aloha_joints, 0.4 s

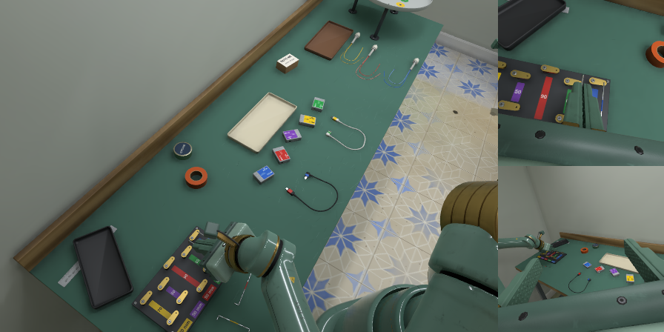R joints 27 50 -11 135 -85 54 -50, 386 -106 384, 22 97 -7, 98 -21 6, 110. L joints -49 40 32 125 24 -59 -103, 281 570 68, 54 49 -69, 66 -75 -2, 1. Torso joints 330. Camera -29 621 778, 56 -24 -80, -28 -96 9
[-0.855, 0.700, 0.563, 2.175, 0.425, -1.030, -1.798, 0.01, 0.470, 0.871, -0.199, 2.351, -1.482, 0.944, -0.877, 1.00, 0.330]

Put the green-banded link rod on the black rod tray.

[-0.895, 0.787, 0.657, 2.062, 0.532, -0.930, -1.868, 0.00, 0.471, 0.871, -0.200, 2.350, -1.483, 0.944, -0.877, 1.00, 0.330]
